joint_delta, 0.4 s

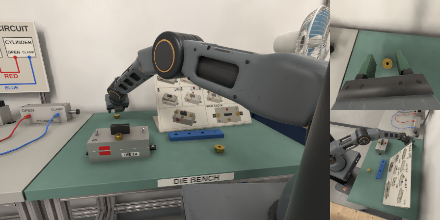R joints -40 68 47 -40 18 -132, 670 462 52, 71 33 -63, 42 -91 0, 50. Torso joints 455. Base. Camera -90 234 276, 95 -2 -30, -2 -100 -1

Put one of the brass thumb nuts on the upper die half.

R501505492505501494500 B500500500
